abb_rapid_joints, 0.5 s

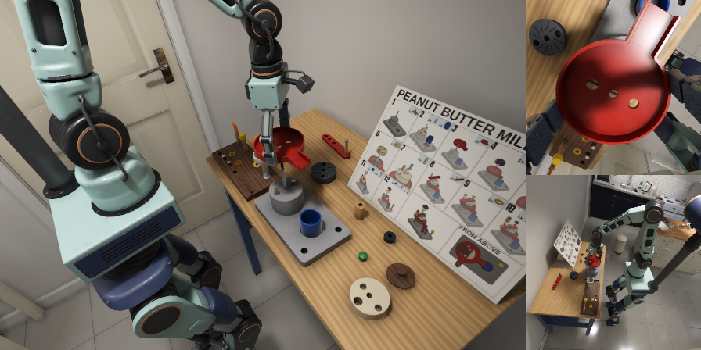R joints -9 11 -27 128 8 42 29, 373 -99 215, 0 1 -100, -80 -60 -1, 124. Torso joints 410. Base. Camera 50 -575 640, 36 65 -67, 79 -59 -16
MoveAbsJ [-8.8,11.3,-27.2,127.9,8.3,42.2,29.1], vmax, fine, tool0;
g_MoveTo 124.0;
Set_torso [409.7];
Set_base [0.0,0.0,0.0];

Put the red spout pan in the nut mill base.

MoveAbsJ [-5.9,13.1,-27.8,130.2,10.0,38.5,25.5], vmax, fine, tool0;
g_MoveTo 114.3;
Set_base [0.1,0.0,0.0];
